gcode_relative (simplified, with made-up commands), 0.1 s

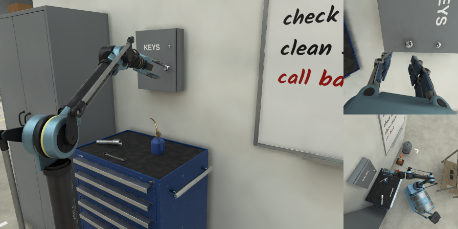R 606 616 482, 62 73 -28, 40 1 92, 55. Camera 483 -720 577, 14 96 -25, 99 -15 -1

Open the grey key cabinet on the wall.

G91 G1 X-5.1 Y10.2 Z5.8 A-2.5 B-3.4 C1.6 S54.8
